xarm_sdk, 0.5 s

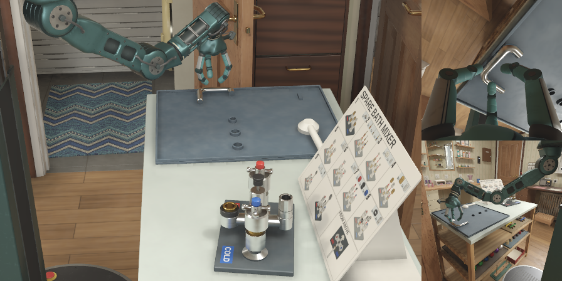R 478 407 63, 1 1 -100, 23 -97 -1, 39, tips 0 -28 152, 24 14 152, -24 14 152. Base. Camera 468 -1632 956, 0 88 -48, 100 -1 -1
arm.set_servo_cartesian([477.6, 406.5, 62.9, -179.5, -1.0, 13.2])
arm.set_gripper_position(225)
arm.move_thumb(0.0, -28.1, 152.1)
arm.move_index(24.1, 13.9, 152.2)
arm.move_middle(-23.9, 13.8, 152.2)
base.move(0.0, 0.0, 0.0)

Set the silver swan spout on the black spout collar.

arm.set_servo_cartesian([477.7, 404.3, 62.8, -180.2, 0.1, 3.4])
arm.move_thumb(0.0, -27.3, 152.0)
arm.move_index(23.6, 13.9, 152.4)
arm.move_middle(-23.6, 13.9, 151.8)
